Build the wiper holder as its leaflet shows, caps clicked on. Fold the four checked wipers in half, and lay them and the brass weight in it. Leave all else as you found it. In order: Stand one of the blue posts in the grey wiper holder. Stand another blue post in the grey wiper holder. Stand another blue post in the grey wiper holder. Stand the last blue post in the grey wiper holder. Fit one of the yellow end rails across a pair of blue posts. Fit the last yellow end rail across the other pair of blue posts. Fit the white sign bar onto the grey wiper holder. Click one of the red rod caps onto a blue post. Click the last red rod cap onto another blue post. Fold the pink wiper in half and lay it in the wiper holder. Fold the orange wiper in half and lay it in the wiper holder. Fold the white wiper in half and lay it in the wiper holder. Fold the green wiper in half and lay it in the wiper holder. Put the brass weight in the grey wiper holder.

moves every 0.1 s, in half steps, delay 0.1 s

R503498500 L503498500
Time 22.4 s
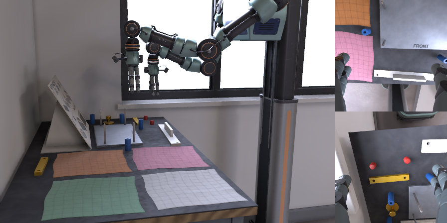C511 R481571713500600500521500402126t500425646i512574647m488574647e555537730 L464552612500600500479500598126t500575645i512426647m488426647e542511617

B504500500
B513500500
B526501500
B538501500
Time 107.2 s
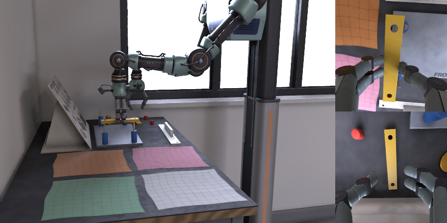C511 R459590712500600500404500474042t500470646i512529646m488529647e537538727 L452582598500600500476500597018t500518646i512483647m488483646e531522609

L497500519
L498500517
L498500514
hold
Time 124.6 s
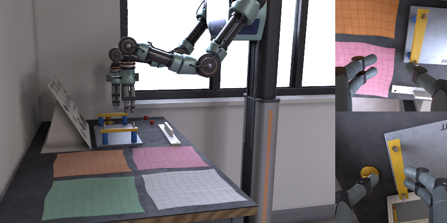C511 R437579687500600500506500400040t500471645i512528646m488528647e513524707 L461568586499600500476500597045t500532645i512469647m488470646e538527602

R527480532501524499500
R518484522501516499500
R512492511500508500500
hold
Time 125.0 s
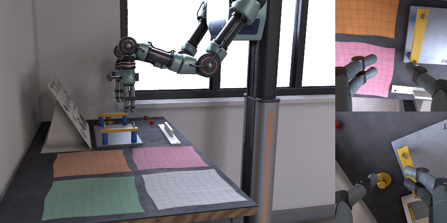C511 R442575692500600500491500400040t500471645i512528646m488528647e518528710 L461568586499600500476500597045t500532645i512469647m488470646e538527602

R504500501
hold
B500501500
B501507500
B503516501
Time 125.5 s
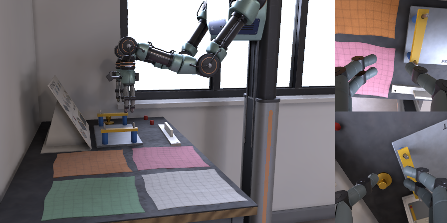C511 R442575692500600500490500400040t500471645i512528646m488528647e519528711 L461568586499600500476500597045t500532645i512469647m488470646e538527602

B504527501
B506538501
B507547501
B509555502
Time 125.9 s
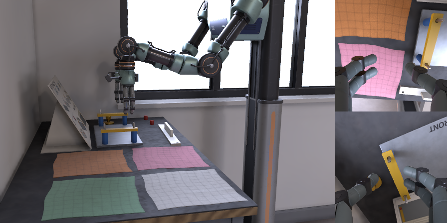C511 R442576681500600500491500400040t500471645i512528646m488528647e519528700 L462568574499600500475500597045t500532645i512469647m488470646e539527592

B510562502
B510566502
B510569503
B511571503
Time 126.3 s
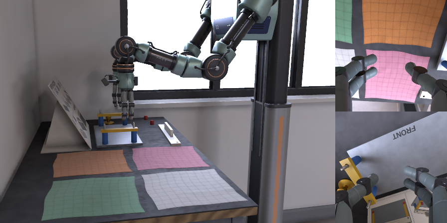C511 R443576654500600500491500400040t500471645i512528646m488528647e520528676 L464568548499600500475500597045t500532645i512469647m488470646e540527567

B511570502
B511568502
B510567502
B510562502
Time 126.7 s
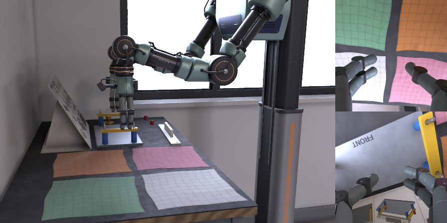C511 R445575623500600500492500400040t500471645i512528646m488528647e522528646 L466568517499600500474500597045t500532645i512469647m488470646e542527538

B508554502
B507548502
B506538502
B505528501
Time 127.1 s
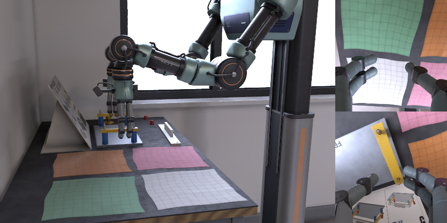C511 R446575600500600500493500400040t500471645i512528646m488528647e523528623 L468568494499600500474500596045t500532645i512469647m488470646e544527514

B503517500
hold
hold
hold
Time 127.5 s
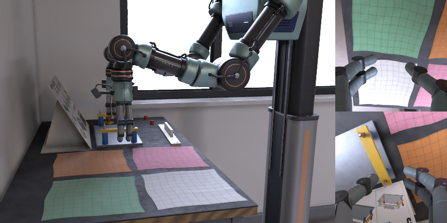C511 R447575594500600500493500400040t500471645i512528646m488528647e523528614 L468568488499600500473500596045t500532645i512469647m488470646e545527506

hold
hold
hold
hold
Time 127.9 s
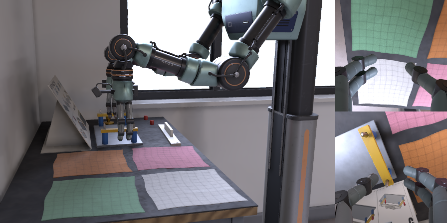C511 R447575595500600500493500400040t500471645i512528646m488528647e523528614 L468568489499600500473500596045t500532645i512469647m488470646e545527506

hold
hold
R511498512500506500500m500499500
R520498520500512500500t500505499i500497500m500495499
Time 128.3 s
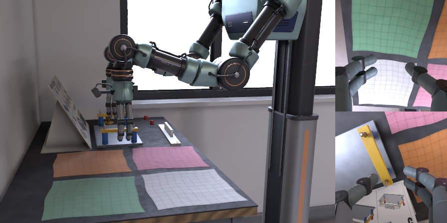C511 R447575595500600500492500400040t500471645i512528646m488528647e523528614 L468568489499600500473500596045t500532645i512469647m488470646e545527506

R532500531500520500500t500502500i500498501m500498500
R539500540500524500500t500506499i500496500m500495499
R545500548500528500500t500500501i500499500m500501500
R548500551500530500500m500501500
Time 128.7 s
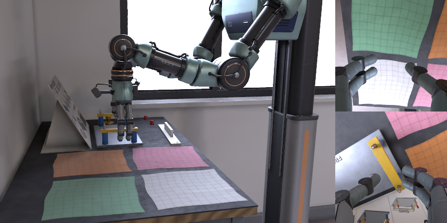C511 R453576601500600500478500402033t500475645i512525647m488524646e528532618 L468568489499600500473500596045t500532645i512469647m488470646e545527506

R550500552500532500500i500501500
R550500552500532500500t500499500
R550500552500532500500
R548500551500532500500
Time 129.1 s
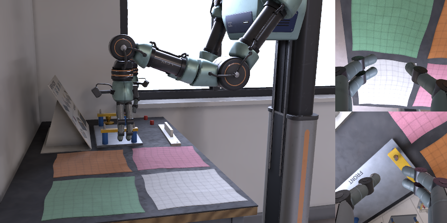C511 R463576612499600500457500410035t500474646i512525646m488526647e538537628 L468568489499600500473500596045t500532645i512469647m488470646e545527506

R549500554501532499500
R549500554500530497500
R550500552499532499500
R548500551500532500500
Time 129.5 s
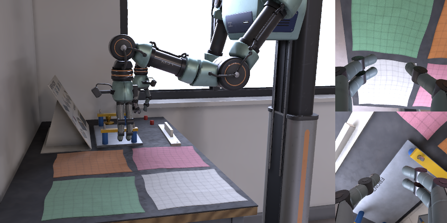C511 R473576623500600500438500422035t500473646i512525646m488526647e546539640 L468568489499600500473500596045t500532645i512469647m488470646e545527506

R550500552500532500500
R551502551500532500500
R550504549500532500500
R548508545500532500500
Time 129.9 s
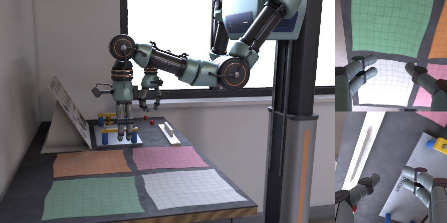C511 R483577633500600500421500438035t500473646i512525646m488526647e555537657 L468568489499600500473500596045t500532645i512469647m488470646e545527506

R546518538499532499500
R546528533499532499500
R546534527500532500500
R544536526500532500500
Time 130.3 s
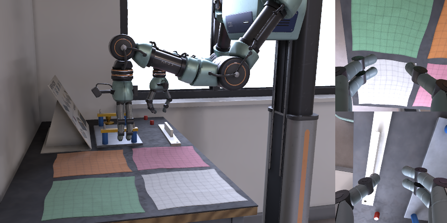C511 R491581641500600499410500457035t500473646i512525646m488526647e563531671 L468568489499600500473500596045t500532645i512469647m488470646e545527506

R541534523500530500500
R538532520500526500500
R532526515500522500500
R525520511500516500500
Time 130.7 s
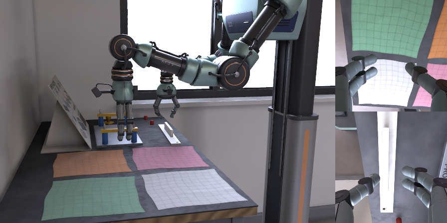C511 R499588645500600500403500476035t500473646i512525646m488526647e571526678 L468568489499600500473500596045t500532645i512469647m488470646e545527506

R513510506500508500500
hold
hold
hold
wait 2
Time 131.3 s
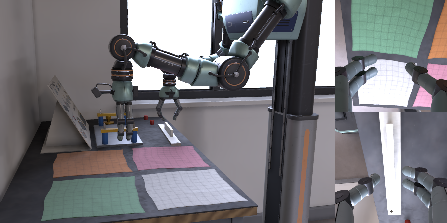C511 R501591646500600500402500482035t500473646i512525646m488526647e574524680 L468568489499600500473500596045t500532645i512469647m488470646e544527506

R503498497
hold
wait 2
R501506499t500501500m500499500
R501514499t500507498i500495499m500495499
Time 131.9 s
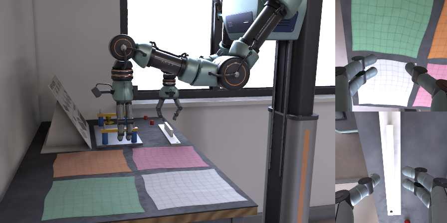C511 R501591646500600499402500482035t500473646i512525646m488526647e574525679 L468568489499600500473500596045t500532645i512469647m488470646e545527506

R501524499t500504500i500497500m500497500
R501530499503502500500t500505498i500496499m500496499
R504534498t500512497i500491498m500491498
R504534498t500502500i500499500m500499500
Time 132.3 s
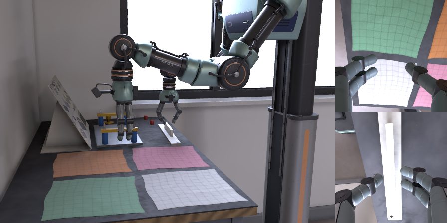C511 R501595646500600500402500482027t500478645i512522646m488522646e575527675 L468568489499600500473500596045t500532645i512469647m488470646e545527506

R503528500t500507498i500495499m500495499
R501520499t500493502i500503501m500503501
R501510499i500502501m500502501
Rt500494502
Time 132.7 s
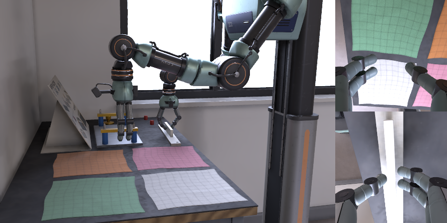C511 R501601646500600501402500482017t500484643i512518645m488518645e576530671 L468568489499600500473500596045t500532645i512469647m488470646e545527506

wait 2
Rt500504500i500496500m500496500
hold
Rt500504500i500496500m500496500
Rt500504500i500496500m500496500
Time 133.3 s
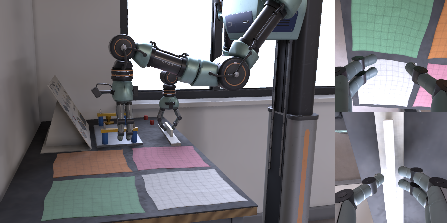C511 R501602646500600501402500482020t500481645i512518646m488518646e576530670 L468568489499600500473500596045t500532645i512469647m488470646e545527506

Rt500504500i500496500m500496500
Rt500504500i500496500m500496500
Rt500504500i500496500m500496500
Rt500504500i500501500m500501500
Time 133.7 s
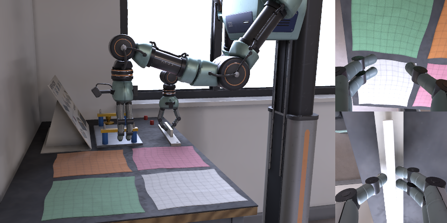C511 R501602645500600501402500482012t500485645i512514646m488514647e576530670 L468568489499600500473500596045t500532645i512469647m488470646e545527506

Rt500499500i500499500m500499500
Rt500510496i500491497m500491497
Rt500520489i500482492m500482492
Rt500527484i500477489m500477489
hold
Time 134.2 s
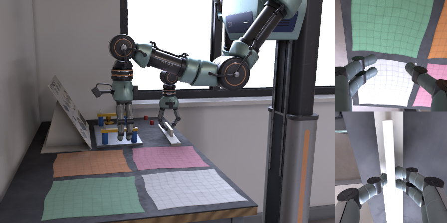C511 R501602646500600501402500482007t500488645i512512646m488512646e576530670 L468568489499600500473500596045t500532645i512469647m488470646e545527506

hold
R503486500
R501472499
R499456499
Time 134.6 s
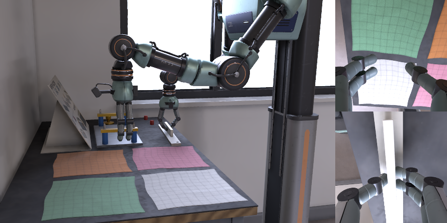C511 R502602646500600501402500482006t500489644i512512646m488512646e576530671 L468568489499600500473500596045t500532645i512469647m488470646e545527506

R494446500
R486440501
R476440500
R466444499500498500500
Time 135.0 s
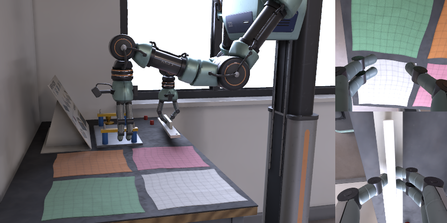C511 R500592646500600501402500482006t500489644i512512646m488512646e573527676 L468568489499600500473500596045t500532645i512469647m488470646e545527506

R460446500
R457448500497498500500
R456452498497498500500
R453458499500498500500
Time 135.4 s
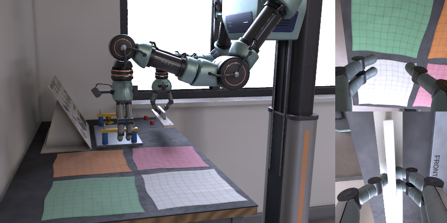C511 R492581646500600500402500481006t500489644i512512646m488512646e564525680 L468568489499600500473500596045t500532645i512469647m488470646e545527506

R450468496500498500500
R446476495
R442486494
R440492492501498501500
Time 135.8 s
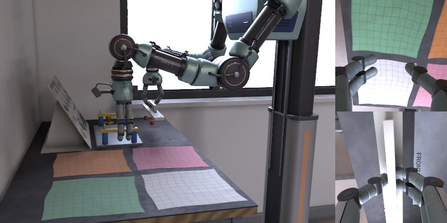C511 R481575645500600499402500480006t500489644i512512646m488512646e554527676 L468568489499600500473500596045t500532645i512469647m488470646e545527506

R437496492
R437496492
R437496492
R436498491500498500500
